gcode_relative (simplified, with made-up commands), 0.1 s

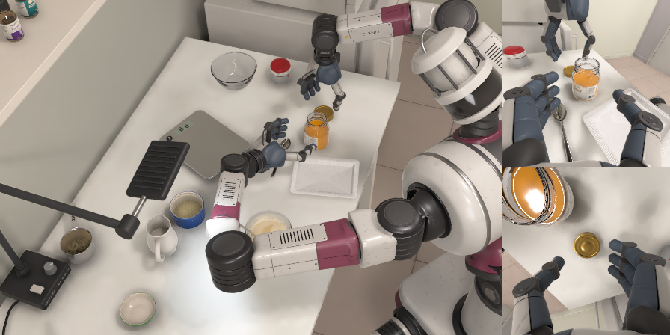R 723 28 73, 0 0 -100, 97 23 0, 69, tips 0 -44 145, 23 43 147, 0 43 147, -23 43 147. L 635 185 87, 22 -94 -28, -97 -23 0, 84, tips 0 52 145, 23 -50 147, 0 -50 147, -23 -50 147. Camera -317 821 1379, 56 -29 -77, -53 -84 -7

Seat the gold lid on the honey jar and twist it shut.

T1 G91 G1 X0.0 Y-0.1 Z-5.0 A0.0 B0.0 C0.0 S69.6
T2 G91 G1 X1.7 Y-4.6 Z-5.0 A0.0 B0.0 C0.0 S84.5
